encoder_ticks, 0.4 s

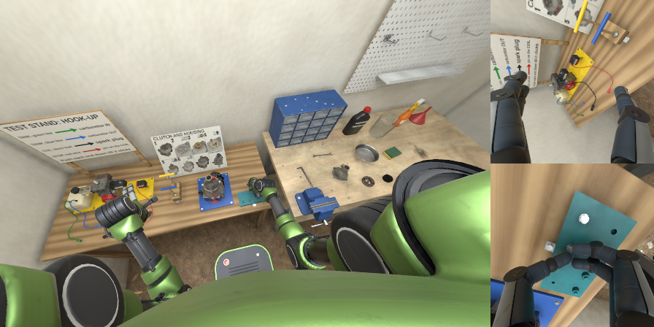R joints -6 -3 76 25 -38 141, 474 -153 847, 0 0 -100, -87 -49 0, 0, tips 0 -9 130, 12 9 132, -12 6 130. L joints 26 -15 134 0 -109 0, 424 385 1148, 69 33 -65, -58 -28 -76, 126, tips 0 75 145, 12 -74 147, -12 -74 147. Torso joints 842. Base. Head -12 58. Camera 100 -14 1834, 52 -11 -85, -21 -98 0
1982,2011,2913,2330,1619,3655,0,0,-9,130,12,9,132,-12,6,130,2339,1874,3578,2049,804,2048,126,0,75,145,12,-74,147,-12,-74,147,842,0,0,2048,1912,2709

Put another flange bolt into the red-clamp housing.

1982,1999,2961,2312,1586,3679,0,0,-7,128,12,5,130,-12,5,130,2340,1874,3578,2049,804,2048,126,0,75,145,12,-74,147,-12,-74,147,842,0,0,2048,1912,2709
